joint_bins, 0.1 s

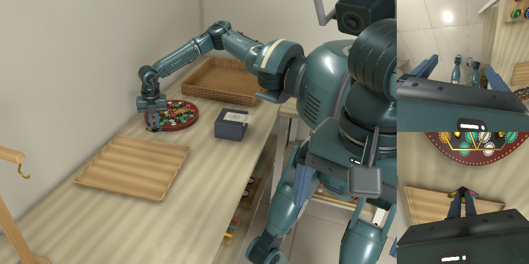R joints 79 116 -100 93 -86 69 -73, 181 -652 74, 0 -1 -100, -75 66 -1, 11. L joints 136 18 -123 62 -45 99 -145, 516 152 426, 0 0 -100, 0 -100 0, 110. Torso joints 350. Base. Camera 832 208 749, -60 -57 -56, -67 74 -4

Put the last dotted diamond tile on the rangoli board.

130 138 125 125 131 129 102 0 128 128 128 129 128 127 128 255 129 128 128 128
